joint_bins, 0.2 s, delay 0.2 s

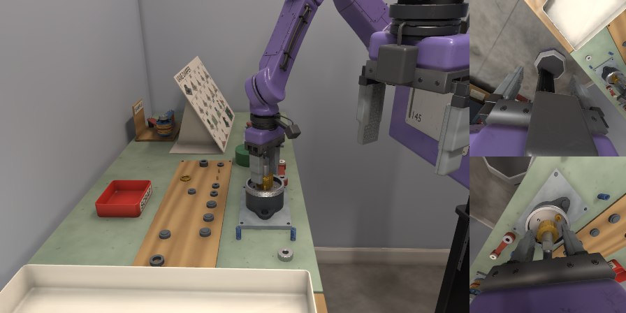R joints 144 13 23 116 -25 -47 104, 442 -153 91, 0 0 -100, 75 66 0, 54. L joints 152 68 60 118 73 134 -158, 374 282 332, 0 0 -100, 38 -92 0, 94. Torso joints 776. Base. Camera 616 648 500, -11 -91 -41, -99 14 -3

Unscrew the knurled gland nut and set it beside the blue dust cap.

127 129 129 128 126 127 124 85 128 128 128 128 128 128 128 255 128 128 128 128
